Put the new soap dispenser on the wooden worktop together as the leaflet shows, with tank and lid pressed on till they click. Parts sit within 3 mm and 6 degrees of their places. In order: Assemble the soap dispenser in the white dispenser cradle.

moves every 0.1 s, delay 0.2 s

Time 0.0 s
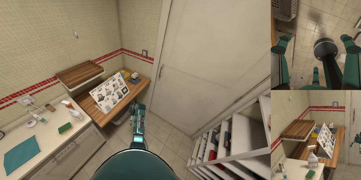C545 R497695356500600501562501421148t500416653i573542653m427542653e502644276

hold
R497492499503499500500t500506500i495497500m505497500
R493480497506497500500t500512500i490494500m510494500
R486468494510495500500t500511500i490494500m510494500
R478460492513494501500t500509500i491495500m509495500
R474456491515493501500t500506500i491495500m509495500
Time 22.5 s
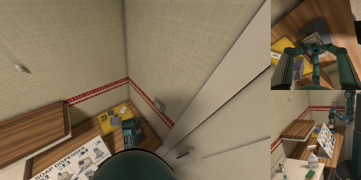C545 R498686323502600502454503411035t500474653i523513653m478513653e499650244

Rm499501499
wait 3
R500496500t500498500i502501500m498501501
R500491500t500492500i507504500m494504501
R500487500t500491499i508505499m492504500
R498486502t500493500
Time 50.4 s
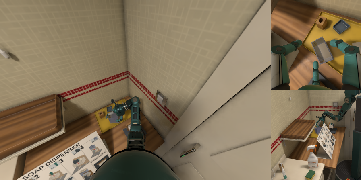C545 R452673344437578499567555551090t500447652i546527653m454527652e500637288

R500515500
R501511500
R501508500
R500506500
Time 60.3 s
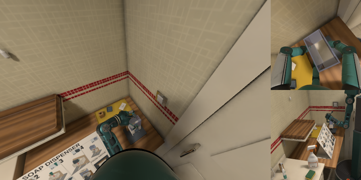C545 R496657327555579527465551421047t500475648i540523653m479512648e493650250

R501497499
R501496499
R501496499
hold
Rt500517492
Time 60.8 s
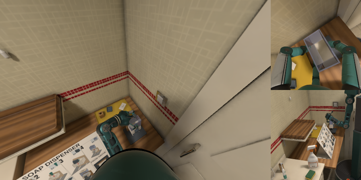C545 R496657326555579526465551421047t500475648i540523653m479512648e493650250

hold
Rt500516492i455474477m524486485
hold
Rt500515493i456475479m522487486
R501498499t500505498i466481487m513493493
R501500499t500487503i488493497m492505502
R501500498t500474504i504502500m477513504
Rt500471504i507504500m473515504
R500498499t500477502i509505500m476514502
R498495498t500493500i505503500m491505500
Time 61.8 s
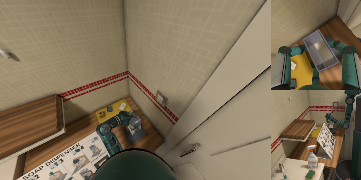C545 R496657326555579527465551422059t500464651i539523653m473516650e494650250

R496491497t500501500m499501500
R494486496m502499500
R493483496t500502500i499500500
R493483496
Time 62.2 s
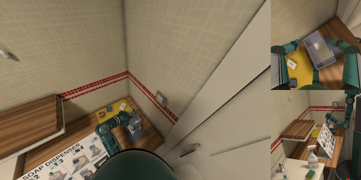C545 R495654325555579527464552422093t500445653i547527653m452528653e493650250

R494485497
R495488497
R497493499
hold
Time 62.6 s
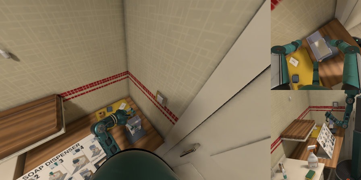C545 R492647324555579527465552422091t500447653i546527653m453527653e490649254

hold
hold
R498495500t500505500i496498500m504498500
R495491501
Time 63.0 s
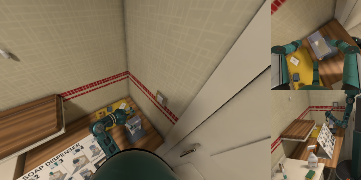C545 R492645323555579527464552422091t500447653i546527653m453527653e488649255

R491489508501499502500t500505500i496498500m504498500
R487489518501497503500t500505500i496498500m504498500
R484495530502496503500i496498500m504497500
R482502540502496504500t500503499i496497499m504497499
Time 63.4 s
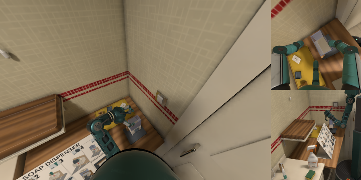C545 R489642326553580528464552422081t500452653i543525653m457525653e486648258

R481510546503496506500t500501500i498499500m502499500
R482516547503495506500
R483522546503494506500
R483527544503495506500
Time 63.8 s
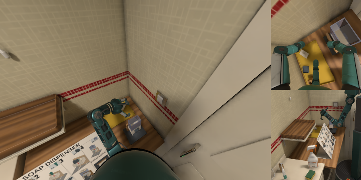C545 R480644344546582534466552422073t500455652i539522652m461523652e480645267

R485531543504495506500
R486533541504494506500
R486536539503494506500
R487538537503495506500
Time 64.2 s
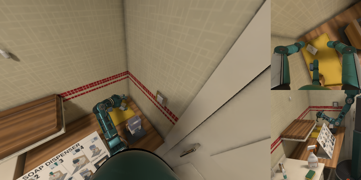C545 R473656364537584540467552421074t500455653i539523653m461523653e479642274

R489541535504495507500
R491542532504495507500
R493538526503495505500
R496533519502496504500
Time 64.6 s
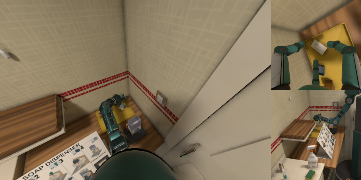C545 R468673380526585546468553421074t500455653i539523653m461523653e478638281

R499525511502497503500
R500517505
R500509501501499501500
hold
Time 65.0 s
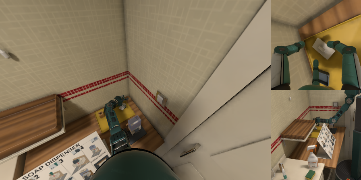C545 R466686387520585549470553421074t500455653i539523653m461523653e478635286

hold
hold
R501507502
R501514504
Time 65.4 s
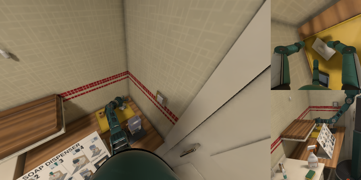C545 R466687388519585550470553421074t500455653i539523653m461523653e478635287

R501515504
R501513503
R501510503
R501508502
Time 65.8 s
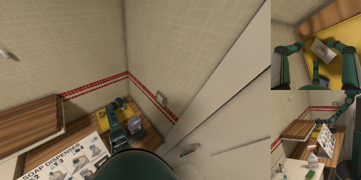C545 R467692389519585550470553421074t500455653i539523653m461523653e477633289

R501506501
R501504501
R500502501
hold
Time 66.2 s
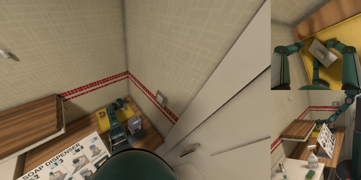C545 R467696390519584550470553421074t500455653i539523653m461523653e476631292

hold
Rt500503500i497499500m502499500
Rt500505500i493496500m507496500
Rt500505500i491495500m509495500
Rt500505500i495497500m504497500
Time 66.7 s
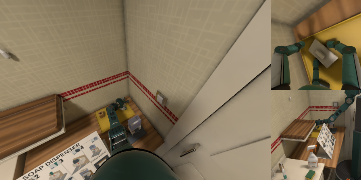C545 R467696390519585550470553421071t500457653i538522653m462522652e476630293

Rt500506500i496498500m504498500
R500500500t500502499i497498499m503498499
Rt500504499i493496498m507496498
Rt500504498i491495497m509495497
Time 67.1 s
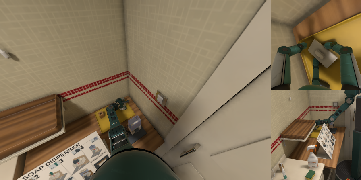C545 R467696390519585550470553421057t500464653i532518653m468519653e476630292

Rt500504499
hold
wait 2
R500495500
R500490500
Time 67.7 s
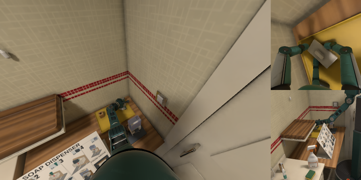C545 R467696390519585550470553421053t500468651i531518652m469518652e476630293

R501486499500501500500
R502483497500502500500
R504478493500504500500
R507473486500506500500
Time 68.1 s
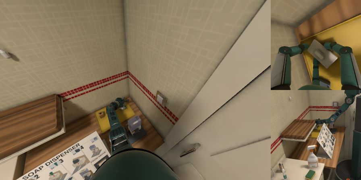C545 R467692390520585550469553421052t500468651i531518652m469518652e477632291

R510467479500508500500
R513464472499509500500
R515464468499509500500
R517465466500510500500
